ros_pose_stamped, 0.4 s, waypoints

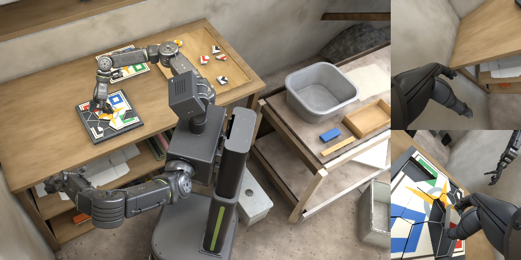R 557 -218 62, 24 9 -97, -33 94 0, 40, tips 13 12 104, 20 66 105, 6 64 105, -9 35 47, -18 35 43. L 519 269 110, 0 -1 -100, -98 18 0, 79, tips 13 7 104, 20 -85 106, 5 -85 105, -8 -34 55, -18 -33 50. Base. Camera -92 844 1492, 10 -59 -80, -97 -25 6
right_pose: {position: {x: 0.5569, y: -0.2177, z: 0.0621}, orientation: {x: -0.167, y: 0.977, z: 0.024, w: 0.126}}
right_gripper: {position: 0.0404}
right_thumb: {thumb_x: 0.0129, thumb_y: 0.0120, thumb_z: 0.1044}
right_index: {index_x: 0.0198, index_y: 0.0658, index_z: 0.1053}
right_middle: {middle_x: 0.0056, middle_y: 0.0641, middle_z: 0.1051}
right_ring: {ring_x: -0.0086, ring_y: 0.0353, ring_z: 0.0471}
right_little: {little_x: -0.0183, little_y: 0.0355, little_z: 0.0428}
left_pose: {position: {x: 0.5190, y: 0.2691, z: 0.1104}, orientation: {x: 0.641, y: -0.767, z: 0.002, w: 0.002}}
left_gripper: {position: 0.0791}
left_thumb: {thumb_x: 0.0130, thumb_y: 0.0069, thumb_z: 0.1044}
left_index: {index_x: 0.0197, index_y: -0.0847, index_z: 0.1056}
left_middle: {middle_x: 0.0055, middle_y: -0.0849, middle_z: 0.1054}
left_ring: {ring_x: -0.0082, ring_y: -0.0339, ring_z: 0.0555}
left_little: {little_x: -0.0176, little_y: -0.0333, little_z: 0.0500}
base: {forward: 0.0000, left: 0.0000, turn_left: 0.000}

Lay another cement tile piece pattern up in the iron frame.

right_pose: {position: {x: 0.5869, y: -0.1678, z: 0.0521}, orientation: {x: -0.216, y: 0.967, z: 0.028, w: 0.130}}
right_gripper: {position: 0.0254}
right_thumb: {thumb_x: 0.0139, thumb_y: 0.0280, thumb_z: 0.1016}
right_index: {index_x: 0.0197, index_y: 0.0576, index_z: 0.1042}
right_middle: {middle_x: 0.0047, middle_y: 0.0571, middle_z: 0.1041}
right_ring: {ring_x: -0.0087, ring_y: 0.0355, ring_z: 0.0469}
right_little: {little_x: -0.0180, little_y: 0.0355, little_z: 0.0427}
left_pose: {position: {x: 0.5189, y: 0.2696, z: 0.1102}, orientation: {x: 0.641, y: -0.767, z: 0.002, w: 0.003}}
left_gripper: {position: 0.0789}
left_thumb: {thumb_x: 0.0129, thumb_y: 0.0074, thumb_z: 0.1043}
left_index: {index_x: 0.0196, index_y: -0.0838, index_z: 0.1056}
left_middle: {middle_x: 0.0055, middle_y: -0.0847, middle_z: 0.1054}
left_ring: {ring_x: -0.0082, ring_y: -0.0339, ring_z: 0.0558}
left_little: {little_x: -0.0182, little_y: -0.0334, little_z: 0.0493}
base: {forward: 0.0000, left: 0.0001, turn_left: 0.000}
